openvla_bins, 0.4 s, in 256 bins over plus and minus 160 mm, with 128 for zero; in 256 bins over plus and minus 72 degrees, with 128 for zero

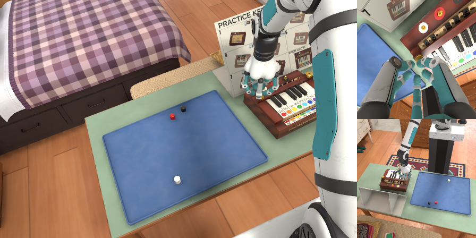R 276 -98 934, 13 62 77, 37 69 -62, 25, tips 0 -20 146, 18 -10 145, 12 16 146, -11 18 146, -20 -3 146. Base. Camera 826, -13 -63 -77

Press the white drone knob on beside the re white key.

71 170 101 121 93 85 44 128 128 128 130 129 129 128 129 129 127 128 128 127 126 129 128 128 128
